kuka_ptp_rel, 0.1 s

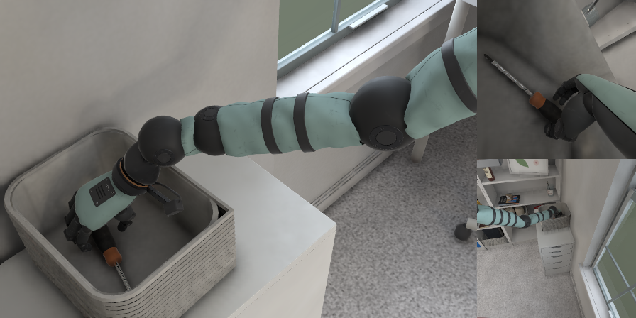R joints -35 39 42 -19 -41 -29, 529 453 224, 27 -5 -96, 23 97 2, 50, tips 15 17 124, 24 83 125, 5 82 125, -13 77 122, -34 77 110. Torso joints 408. Camera -56 662 1011, 51 -46 -73, -68 -73 -2

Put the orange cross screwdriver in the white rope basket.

PTP_REL {A1 0.14, A2 -0.64, A3 3.83, A4 -1.21, A5 -3.00, A6 1.52}
GRIP(53.1)
SET_middle({middle_x 0.0, middle_y -1.0, middle_z 0.0})
